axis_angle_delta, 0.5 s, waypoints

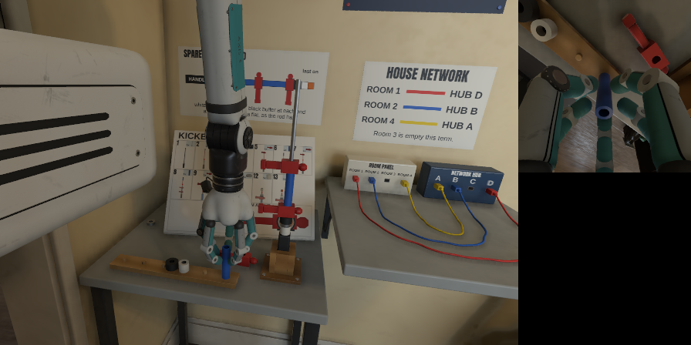R 490 -23 71, 0 0 -100, -5 -100 0, 31, tips 0 -24 145, 22 -7 145, 14 19 145, -13 18 145, -22 -7 145. Base. Camera 15 -215 422, 92 25 -31, 28 -96 5

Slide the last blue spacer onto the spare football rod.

position: -0.1 -0.1 -1.5; rotation: -0.02 -1.00 0.08 0.2; gripper: 3.0; thumb: 0.0 0.1 0.0; index: -0.1 -0.1 0.1; middle: -0.1 0.0 0.1; ring: 0.2 -0.2 0.1; little: 0.1 0.1 0.1
base: 0.0 0.0 0.0
